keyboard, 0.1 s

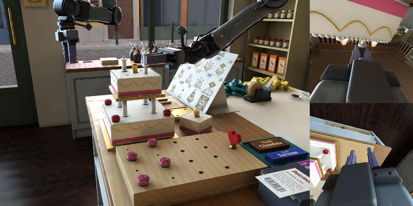R -352 175 1085, 0 100 0, -66 0 75, 37. L -25 139 872, -85 4 -53, 53 1 -85, 15. Base. Camera 1182, 0 32 95, 100 0 0

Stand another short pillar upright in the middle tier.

L> f3 x15
